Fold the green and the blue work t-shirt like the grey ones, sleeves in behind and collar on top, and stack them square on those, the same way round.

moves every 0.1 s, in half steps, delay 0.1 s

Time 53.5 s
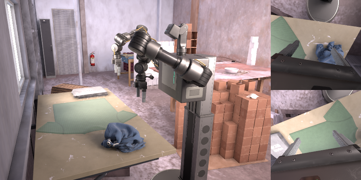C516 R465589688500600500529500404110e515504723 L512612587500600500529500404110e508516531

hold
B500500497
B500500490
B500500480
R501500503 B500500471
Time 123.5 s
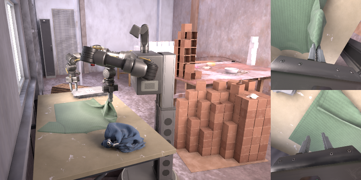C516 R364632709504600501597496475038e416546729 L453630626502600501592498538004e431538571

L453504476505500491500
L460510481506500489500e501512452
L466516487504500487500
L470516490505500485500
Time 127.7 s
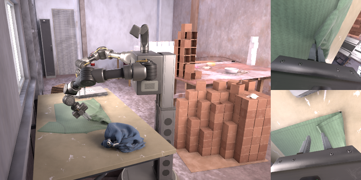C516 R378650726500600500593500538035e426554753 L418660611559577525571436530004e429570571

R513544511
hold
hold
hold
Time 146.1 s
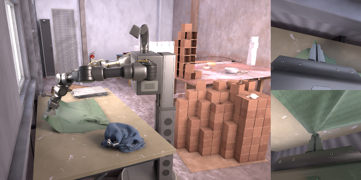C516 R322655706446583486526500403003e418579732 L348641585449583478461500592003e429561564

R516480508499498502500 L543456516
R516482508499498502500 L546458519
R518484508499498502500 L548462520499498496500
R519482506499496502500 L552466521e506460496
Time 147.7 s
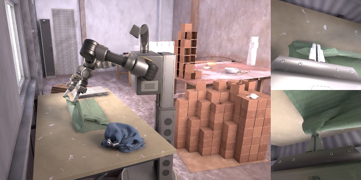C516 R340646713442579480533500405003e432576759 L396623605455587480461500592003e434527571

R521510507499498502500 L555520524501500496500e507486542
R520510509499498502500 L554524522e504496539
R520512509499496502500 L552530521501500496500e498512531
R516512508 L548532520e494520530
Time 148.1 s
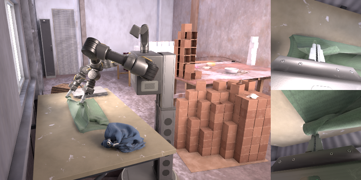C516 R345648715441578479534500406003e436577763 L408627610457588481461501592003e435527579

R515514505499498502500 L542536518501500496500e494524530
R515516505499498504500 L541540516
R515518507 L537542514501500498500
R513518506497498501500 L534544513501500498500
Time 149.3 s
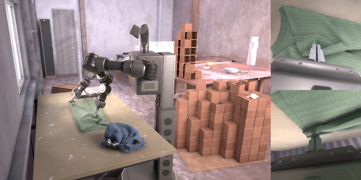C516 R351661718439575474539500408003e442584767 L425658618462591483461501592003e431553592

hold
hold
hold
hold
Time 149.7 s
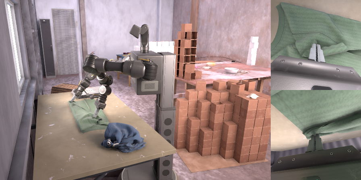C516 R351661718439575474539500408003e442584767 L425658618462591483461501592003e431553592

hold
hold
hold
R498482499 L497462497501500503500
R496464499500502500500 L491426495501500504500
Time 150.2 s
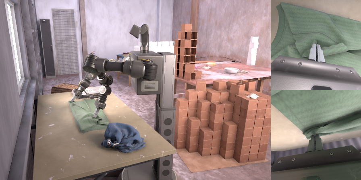C516 R351660718439575474539500408003e442583767 L425655618461591483461500592003e431550591

R494458498501504498500 L484418492
R493464496501504498500 L478428489499500504500
R487470494501502498500 L467434485
R484474492501502496500 L459438482499500504500e511444468
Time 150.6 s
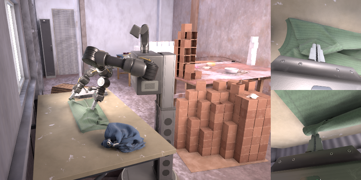C516 R349652717439576476537500407003e441580767 L420639615458589483461499592003e432537585

R482476492501504496500e480482485 L452442480
R480476491503504499500e478484482 L449446477497500503500
R478480491503502499500e477486480 L441452474
R476484490501504496500 L435460472499500504500
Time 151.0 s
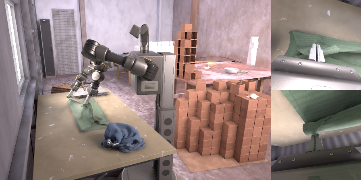C516 R345647715440577478534500406003e436576764 L408627611457588482461500592003e434527577

R472486489 L428466470
R472490489501502498500 L427474467499500504500
R472492489501504498500 L423482466
R472494489501504498500 L422488468499500504500
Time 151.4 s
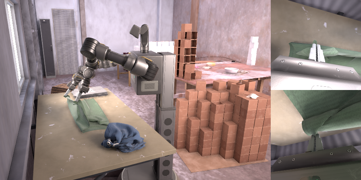C516 R339645713441579480532500405003e431575758 L392621604455587481461500592003e435526569

R468500487501504498500 L419496465499500504500e497508482
R470504488503502497500 L421506465498500506500
R472510491503502499500 L432518469497500509500
R477514492 L455526477496500511500
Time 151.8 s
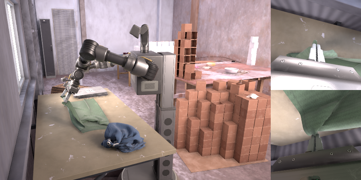C516 R332646710442580482530500405003e426575750 L375622596452585480461500592003e434530566

R497508501499498502500 L504516499497500508500
R516498508 L551502519
R527496513499498504500 L572498530
R527500513499496504500 L572504530
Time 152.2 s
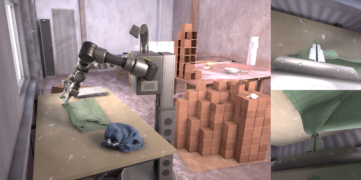C516 R334647711441579481531501405003e428576753 L382624599448583479461499592003e433530567

R524504510 L569514527
R521508507497496501500 L563522525e499500534
R520512509 L562528523501500496500e499506535
R522512509499496504500 L560532524
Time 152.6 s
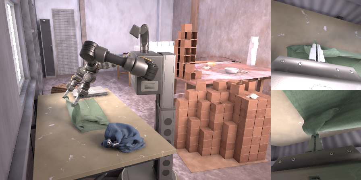C516 R339648713441578479534500406003e432578758 L396628605449584479461499592003e433530574

R520514509 L554540522
R516518508499498502500 L548546520
R515522507499496502500 L541552516499500497500
R511522506499496504500 L536556512
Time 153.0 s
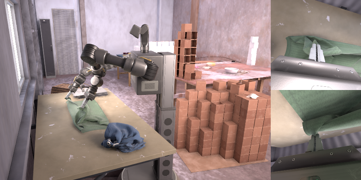C516 R343652715440576477536500407003e436580762 L407638609450584479461500592003e432538582

R511526504 L530558512501498498500
R509526503499498502500 L524560510
R506526502499496504500 L517564506501500498500
R504526501 L510562501e497550516
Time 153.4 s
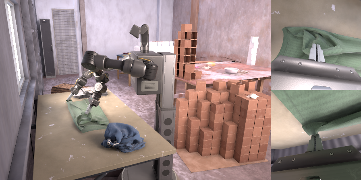C516 R345658716439575475538500407003e438583763 L412652611451585479461500592003e430550587

R502516501499498502500e502502501 L504538501
R500504500 L502512501
hold
L503500499
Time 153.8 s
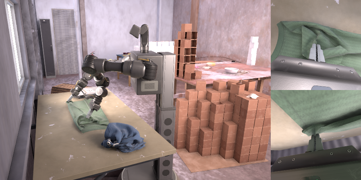C516 R345660716438574474539500408003e438584763 L413657611451585479461500592003e430553589

hold
hold
R498488499501500498500 L496468499
R497474497501502496500 L492434497499500502500
R495468496 L485422495
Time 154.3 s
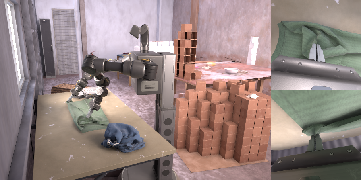C516 R344658716439575474539500408003e437582763 L412652611451585479461500592003e430547587

R493470496501504498500 L480426491
R491472495501504496500 L473432487
R487474494 L465436486499500502500
R485476495503502499500 L459440484e511450468
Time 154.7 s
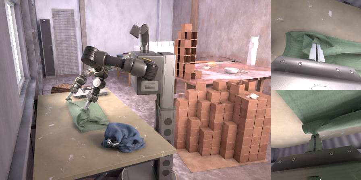C516 R343652715440576476536500407003e435579762 L407636609450584479461500592003e432535581

R484478492501504498500 L454444481499500502500e511454466
R482480492501504498500 L449450477499500502500
R482484492501502496500 L443458475
R478486491501502496500 L437466473499500502500
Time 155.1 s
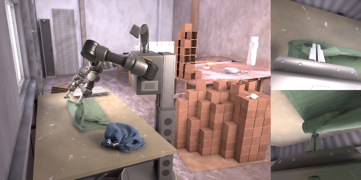C516 R339647713440577478534500406003e432577758 L397625605449583479461500592003e434527573

R478490489501504498500 L435472472
R478494491503504499500 L432480471499500502500
R476496490 L431486473
R474500489501502498500 L430496471499500502500
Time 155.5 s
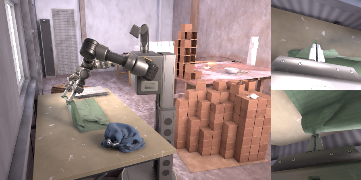C516 R334645711441579480532500405003e428576753 L382619599449583479461500592003e434527566

R476504490501504498500 L430504471499500504500e494518492
R477506488501504498500 L428514470e492522497
R476508490501504498500 L431520473e490536492
R476512490501504498500 L433528472499500502500e485556489
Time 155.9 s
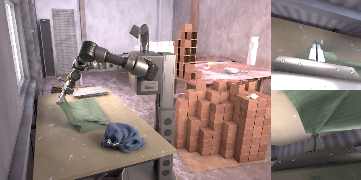C516 R329646709442580482530500405003e423577745 L367621592448582478461500592003e433533565

R478516489 L435538472
R480518489503502497500 L439544474499500504500e485566499
R481520494501504496500 L442550477
R481522494501504498500 L446558478
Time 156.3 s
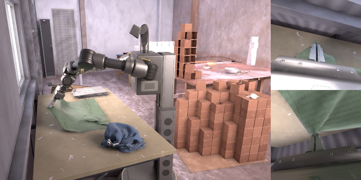C516 R324650706444581484528500404003e419578737 L353629586447582478461500592003e429547565

R484526492501504498500 L451562482e493570521
R485526493 L459566484499500504500e494580517
R487526494501504498500 L464570488
R489528496 L470576488e505586531
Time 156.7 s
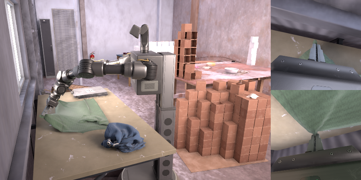C516 R320656705444582485525500403003e417581727 L342643582446581477461500592003e428563570

R492528497503504499500 L478572491
R496518499 L489548496499500502500
hold
hold
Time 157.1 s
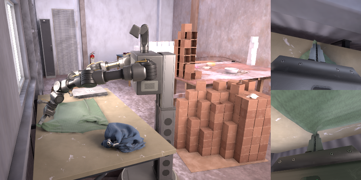C516 R319661704445583487523501403003e416584722 L338655580445580477461500592003e429575575

hold
hold
hold
hold
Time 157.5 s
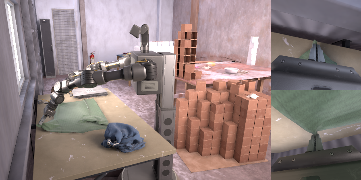C516 R319661704445583487523501403003e416584722 L338655580445580477461500592003e429574575

R497500501498500499500
hold
R500498500
hold
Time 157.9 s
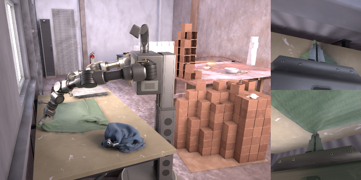C516 R319661704445583487523500403003e415584721 L338655580445580477461500592003e429574575

hold
R506488502501498503500 L511472504
R511474504 L522446505498500499500
R515466507499496502500 L531432508
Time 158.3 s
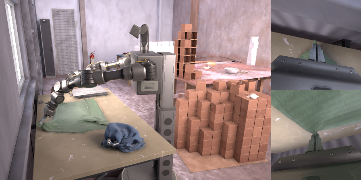C516 R319659705445582487524501403003e417582726 L339651581445580477461500592003e429568571

R515470507499496502500 L538434513
R515474507499496504500 L544436514501500498500
R517474506 L547442516
R518476508499498502500e514482540 L553448518
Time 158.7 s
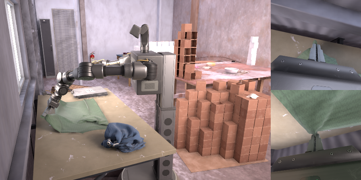C516 R322653706443581485526501404003e419579736 L348637584445580477462500592003e429556562

R522478509499496502500 L559450519
R524480510499496502500 L565456521e507454485
R524484510499498502500 L568464524e506458496
R524488510499498502500 L570472523499500496500e508452503
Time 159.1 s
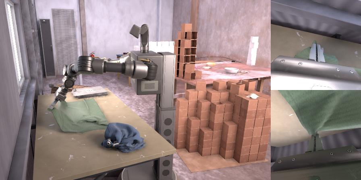C516 R327648708442580483529501404003e423577745 L361627588445580477462500592003e430546558

R526490511499496502500 L572478524e510442514
R526492511499496502500 L574484524e510446520
R525494513499496502500 L574492524501498498500e508456526
R525498513497496501500 L574500524e509458530
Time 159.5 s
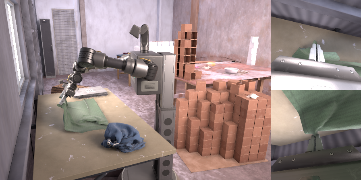C516 R333646710441579482531501405003e427576752 L376622594446581478462500592003e432535562

R526504511497498501500 L572508524e508464539
R526506511499498504500 L570516525499500497500e506472544
R524506510499496504500 L568522524e501490540
R522510509499496502500 L565530521e498506539
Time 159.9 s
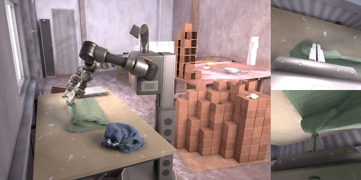C516 R338646713440578479533500406003e432577759 L391625599446581478462500592003e433529570

R520514509499496502500 L561536520501500498500e500506546
R518518508 L553542518e501504553
R518520508499498502500 L549548516e498518552
R516522508499496502500 L546552515501500498500
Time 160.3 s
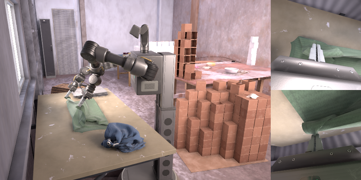C516 R343650715440577478535500406003e436579762 L404633604447582478462500592003e433532581

R513524506499496504500 L538556513
R509526503 L530562510501500498500
R508526503499498502500 L523564508e489566520
R506528502499496502500 L517568506499500497500
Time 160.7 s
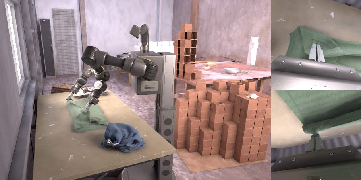C516 R345655716439575476537500407003e438582764 L412646607448582478462500592003e431545587

R504528501499496502500 L512564502
R502516501499498502500 L506540502
hold
hold
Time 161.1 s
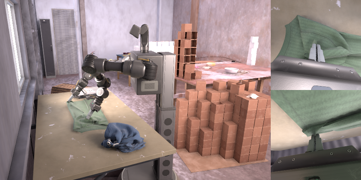C516 R346660716439575474539500408003e439584764 L414657607448583478462501592003e430553589

hold
hold
hold
hold
hold
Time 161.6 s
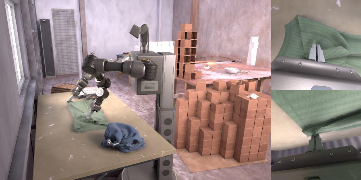C516 R346660716438574474539500408003e439584764 L414657607448583478462501592003e430553589

hold
L501500498
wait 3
R500502500500500500512 L500502500502498501512
R498504499500500500527 L501504498503498499527
R498502499 L499502497
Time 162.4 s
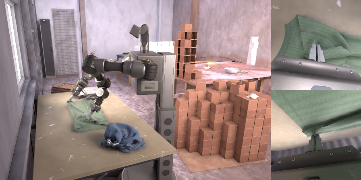C516 R346660716439574474539500408003e439584764 L414657607449583478461500592015e430553588

R497496497503500499532 L496496499501500498520
R493484496505500491500 L489486496503500491500
R489472496508498482525 L478476495509500480493
R487466494510500476500 L470472494513500475500
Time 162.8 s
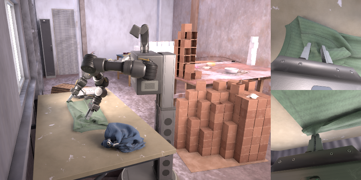C516 R344657716444579476539500408011e435581761 L411654607455587481461500592035e429549580

R490466492510500476509 L470472496511500472485
R489464494509500478500 L469470498511500472500
R491466497509500478496 L472472501511500472497
R492476497509500478500 L478480503514500471500
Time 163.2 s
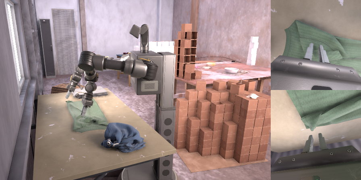C516 R342650715458589482539500408016e426573751 L405648606475596489461500592016e430544567

R494486498509500478496 L482490504514500469496
R495490496509500480500 L484496505513500468500
R495488496508500482500 L485496506512500470500
R498492499506500487500 L492496504508500482500
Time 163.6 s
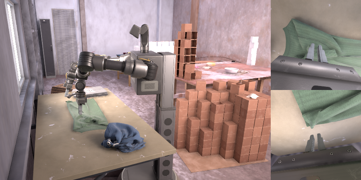C516 R341647714472595488539500408012e418568737 L401647607498600499461500592012e430545563

hold
hold
hold
hold
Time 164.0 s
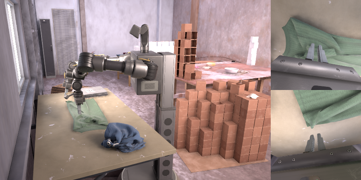C516 R341646714474596489539500408012e417567734 L401646607500600500461500592012e430546563

L500500500
R494508498499502502500 L501508503500500500514
R487524496498502506500 L504524508
R482536492496500507500 L504538512500500500528
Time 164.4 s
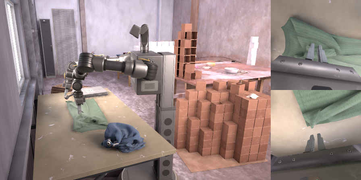C516 R339649714473596489539500408012e417569733 L401649608500600500461500592025e429548564

R478542491496500507500 L504540514
R485542493497500508500 L506540513e497520516
R501540498 L510538508501502503500e498520512
R513530506500500500500 L518526508e499518504
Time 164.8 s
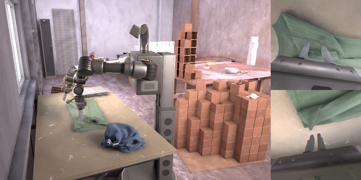C516 R337658712469594487539500408012e417576732 L402658611500600500461500592040e429553567

R522516511502500494500 L528510511500500500500
R527508513503500492500 L531502514
R529504514505500491500 L530500516
R527504513505500491500e503490509 L530500516
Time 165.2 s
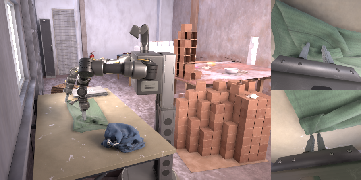C516 R342661715473596489539500408012e418576734 L408659614500600500461500592040e428554567

R527504513503500492500e500490513 L531500514
R529504514503500491500 L531500514
R532502517504500489500 L534498518
R534500518504500489500 L536498518
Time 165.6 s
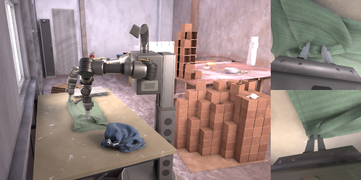C516 R348662718480598492539500408012e419575737 L415659617500600500461500592040e428554568

R534500518506500489500 L534498518
R534500518506500489500 L534498518
R535502516504500487500 L535498516
R537502516504500489500 L535498516
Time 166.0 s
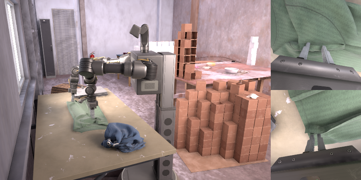C516 R356662722489599495539500408012e420574739 L423659621500600500461500592040e428555571

R536502518503500491500 L532500517
R537502521503500491500 L534500518
R537502521505500491500 L534498518
R537500521505500491500 L532498517
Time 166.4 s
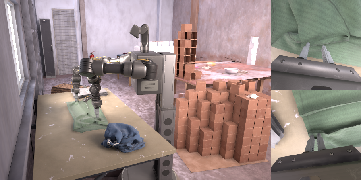C516 R364662727495600498539500408012e422573744 L430658625500600500461500592040e428556574

R536500518503500491500e509484518 L534500518
R532494517e504474520 L531494514
R523482512501500496500e510472520 L522486509
R519474506e510476520 L517480506
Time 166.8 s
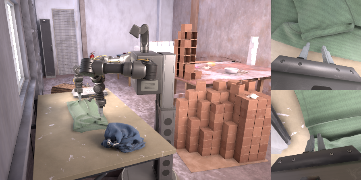C516 R370661730500600500539500408012e424569748 L436657628500600500461500592040e428555577

R517472506e510474520 L517480506
R512468502e506464515 L513476504
R507466498 L506472500
R504464493 L501468496e503468497
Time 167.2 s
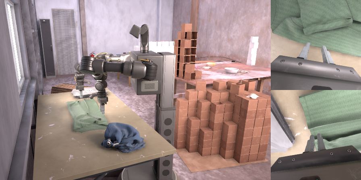C516 R373654731500600500539500408012e425562752 L439652629500600500461500592040e429551577

R505464491e501466503 L500468494
R503462491e501464503 L500468494
R503462491e501470498 L500468494
R503464492e502470501 L497468495
